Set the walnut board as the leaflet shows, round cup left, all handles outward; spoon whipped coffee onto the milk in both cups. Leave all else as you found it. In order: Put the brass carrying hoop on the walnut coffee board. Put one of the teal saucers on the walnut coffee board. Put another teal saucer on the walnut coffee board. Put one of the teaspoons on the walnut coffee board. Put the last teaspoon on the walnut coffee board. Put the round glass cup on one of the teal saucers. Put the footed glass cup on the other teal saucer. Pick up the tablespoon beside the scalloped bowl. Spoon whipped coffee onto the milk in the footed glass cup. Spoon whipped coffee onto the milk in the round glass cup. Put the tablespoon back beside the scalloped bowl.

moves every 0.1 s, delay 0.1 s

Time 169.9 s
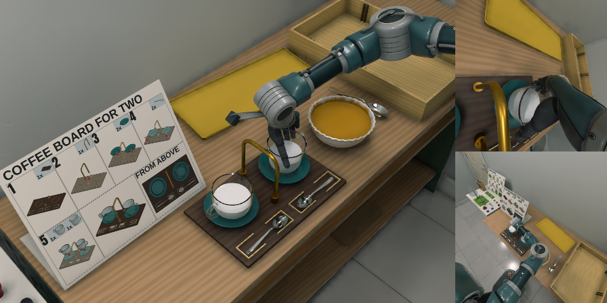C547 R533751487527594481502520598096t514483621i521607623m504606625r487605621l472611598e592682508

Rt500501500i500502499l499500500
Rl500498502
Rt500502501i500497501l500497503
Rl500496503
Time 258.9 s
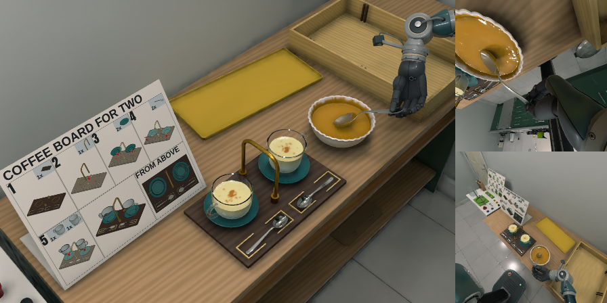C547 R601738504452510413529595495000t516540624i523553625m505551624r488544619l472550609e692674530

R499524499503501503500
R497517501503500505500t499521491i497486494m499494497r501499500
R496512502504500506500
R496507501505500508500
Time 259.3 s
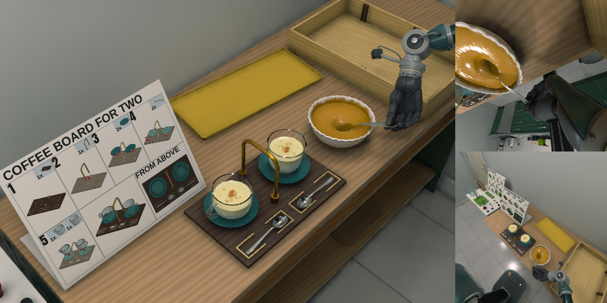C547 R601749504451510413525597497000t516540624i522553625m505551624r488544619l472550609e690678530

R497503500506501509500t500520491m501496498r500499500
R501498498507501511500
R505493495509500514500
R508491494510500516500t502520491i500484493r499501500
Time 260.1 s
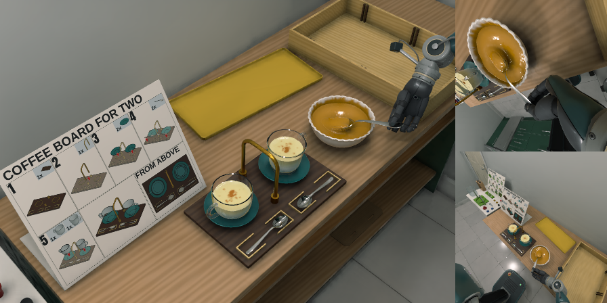C547 R602747503447511416489598519000t516541624i518555625m504550624r488545620l472550609e699671526

R503491497505500508500
R501494497t500519491i502483492
hold
R500499498500500501500
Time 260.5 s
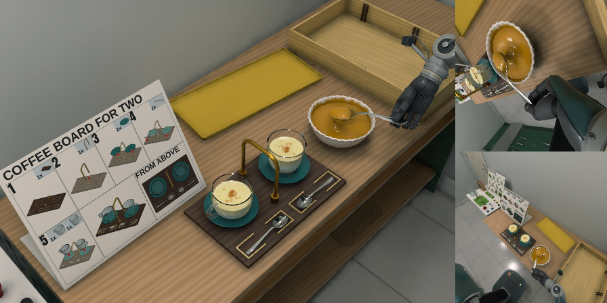C547 R603743503446511417478594526000t517541623i520555626m504550624r488545620l472550609e703667524

Rt497520492i496487495m500495498r501499500
Ri494490496r501497499
hold
Rt498520492i497486494r499500500
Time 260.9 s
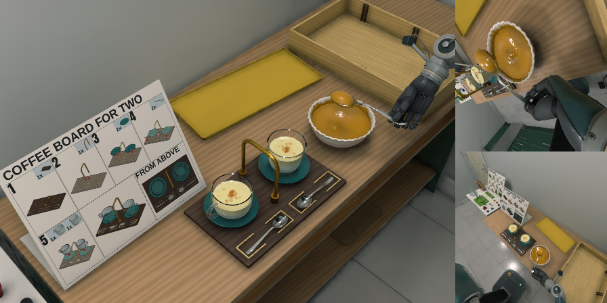C547 R603743502446510416478594526000t517541624i523554626m503551625r488545620l472550609e703667524

Rt498519492i499482492m501497498r500502501
hold
hold
hold
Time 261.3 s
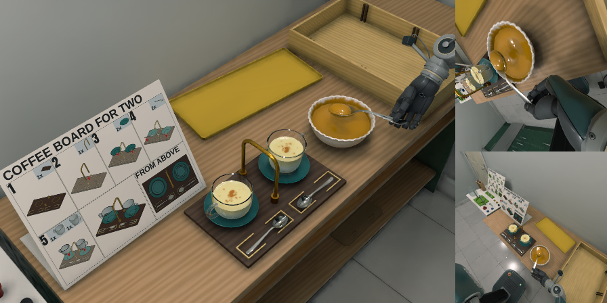C547 R604743502446510416478594526000t517542624i521556626m504550624r488545620l472550609e703667524

hold
hold
hold
Rt497518492m500496498
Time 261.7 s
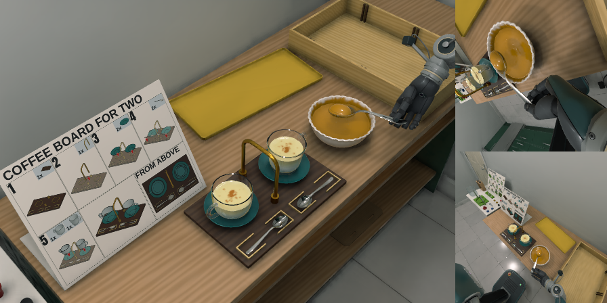C547 R604743502446510416478594526000t517542624i521556626m504550624r488546621l472550609e703667524

hold
hold
hold
hold
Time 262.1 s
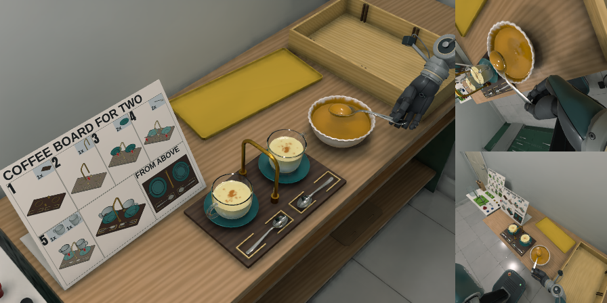C547 R604743502446510416478594526000t517542624i521556626m503550624r488546621l472550609e703667524

Rt496518492
hold
hold
hold
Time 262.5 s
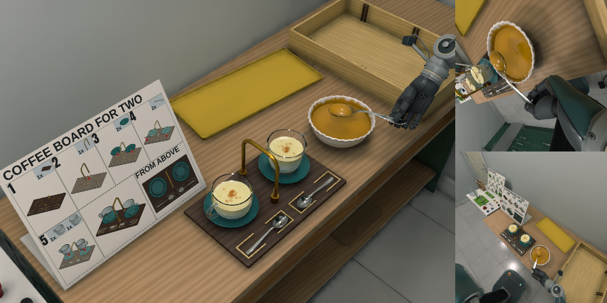C547 R604743502446510416478594526000t517542624i521556626m503550624r488546621l472550609e703667524

hold
hold
hold
hold
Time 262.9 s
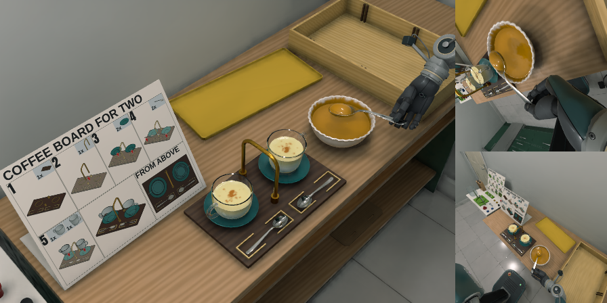C547 R604743502446510416478594526000t516542624i521556626m503550624r488546621l472550609e703667524

Rt495518492m501497499
hold
hold
hold
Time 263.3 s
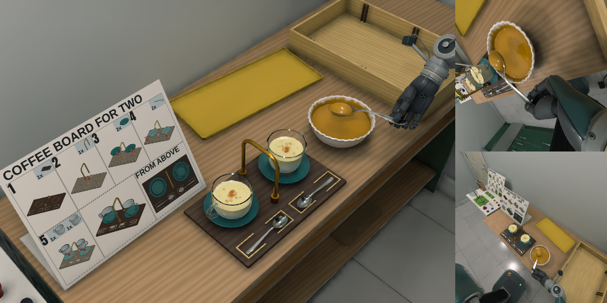C547 R604743502446510416478594526000t516542624i521556626m504551625r488546621l472550609e703667524

Rm500495498
hold
hold
hold
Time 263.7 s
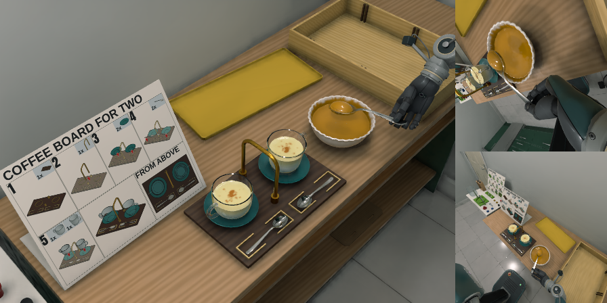C547 R604743502446510416478594526000t516542624i521556626m504551625r488546621l472550609e703667524

hold
hold
hold
hold
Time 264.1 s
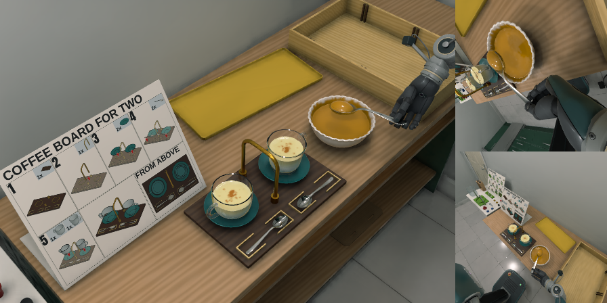C547 R604743502446510416478594526000t516542624i521555626m503551625r488546621l472550609e703667524

hold
hold
hold
hold
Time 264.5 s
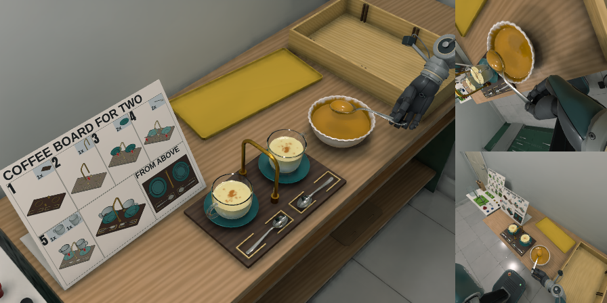C547 R604743502446510416478594526000t516542624i521555626m503551625r488546621l472550609e703667524

hold
hold
hold
hold
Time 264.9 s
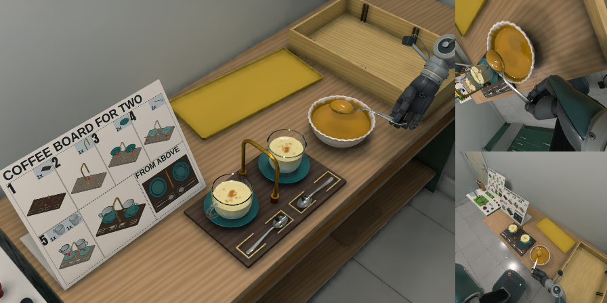C547 R604743502446510416478594526000t516542624i521555626m503551625r488546621l472550609e703667524

hold
hold
hold
hold
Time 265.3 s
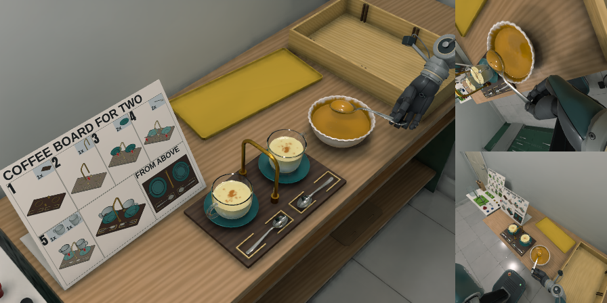C547 R604743502446510416478594526000t516542624i521555626m503551625r488546621l472550609e703667524

hold
hold
hold
hold
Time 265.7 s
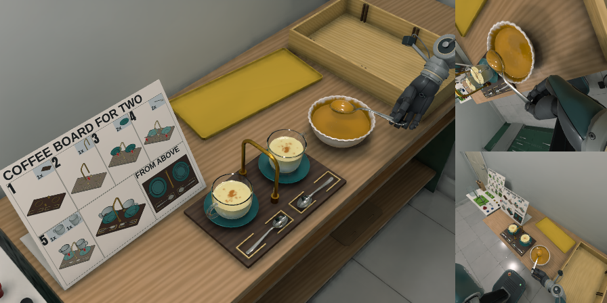C547 R604743502446510416478594526000t516542624i521555626m503551625r488546621l472550609e703667524

hold
hold
hold
hold
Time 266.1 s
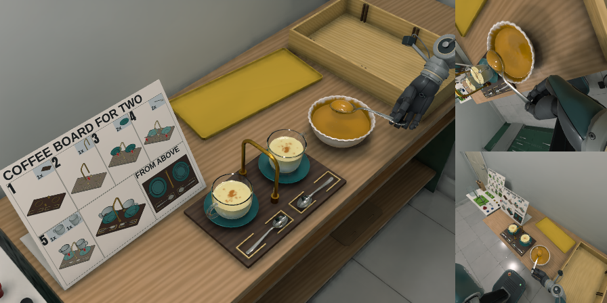C547 R604743502446510416478594526000t516542624i521555626m503551625r488546621l472550609e703667524

hold
Rt495517492i499482492m501495497
hold
hold
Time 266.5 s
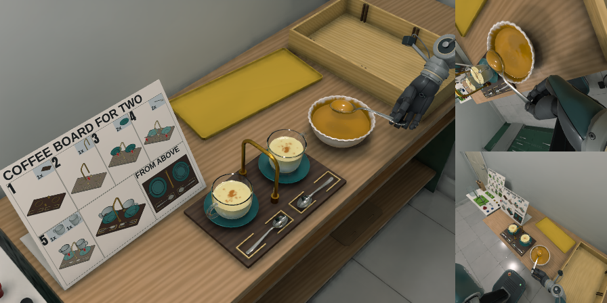C547 R604743502446510416478594526000t516542624i520555626m504551625r488546621l472550609e703667524

hold
hold
hold
hold
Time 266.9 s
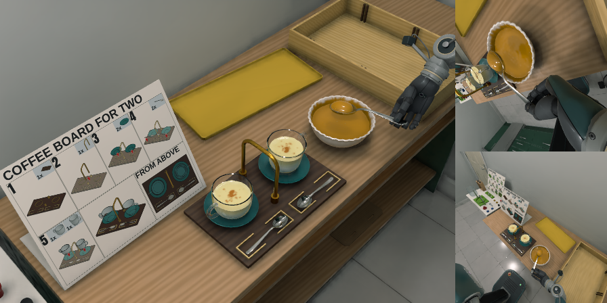C547 R604743502446510416478594526000t515541624i520555625m504551625r488546621l472550609e703667524

hold
hold
hold
hold
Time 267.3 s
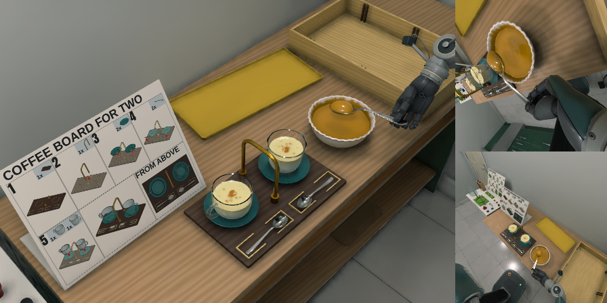C547 R604743502446510416478594526000t515541624i520555625m504551625r488546621l472550609e703667524

hold
hold
hold
hold
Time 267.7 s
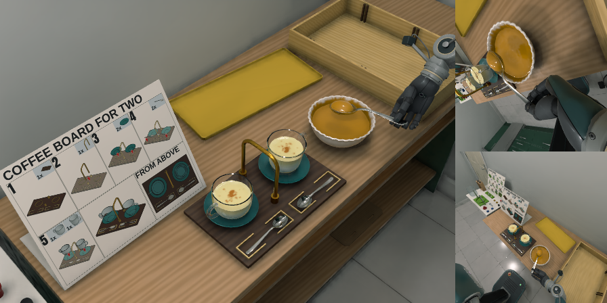C547 R604743502446510416478594526000t515541624i520555625m504551625r488546621l472550609e703667524

hold
hold
hold
hold
